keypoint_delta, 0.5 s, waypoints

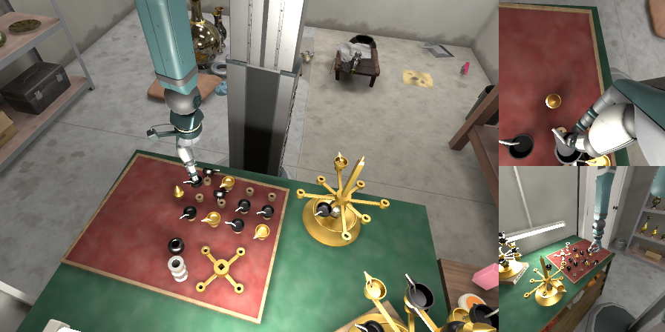R -129 610 465, 25 80 -54, -34 60 73, 0, tips 15 36 125, 17 52 126, 7 43 70. Base. Camera 700, 3 77 64, 100 -3 0

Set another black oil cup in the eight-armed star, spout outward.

R501490496507499504506499504t500503499i500500499m500500501 B500500500
